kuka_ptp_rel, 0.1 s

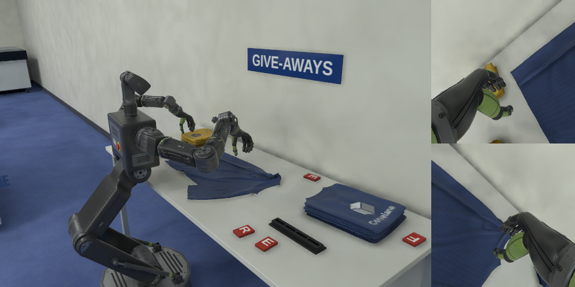R joints 79 70 -62 116 74 -75 32, 474 -286 188, 1 0 -100, 97 23 1, 45, tips 15 17 125, 21 77 126, 4 77 125, -13 78 121, -28 79 109. L joints 106 70 -97 130 66 -77 68, 433 259 162, 0 -1 -100, -100 -8 0, 49, tips 15 -15 124, 21 -79 125, 4 -79 125, -13 -80 122, -28 -81 110. Torso joints 349. Base. Camera -427 -1683 828, 45 83 -34, 87 -49 -3

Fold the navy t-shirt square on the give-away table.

R: PTP_REL {A1 0.01, A2 0.18, A3 0.07, A4 0.23, A5 0.05, A6 0.00, A7 0.07}
R: GRIP(45.1)
L: PTP_REL {A1 0.08, A2 0.11, A3 0.05, A4 0.23, A5 0.01, A6 -0.10, A7 0.09}
L: GRIP(49.1)
SET_base({forward -2.2, left -0.5, turn_left 0.05})
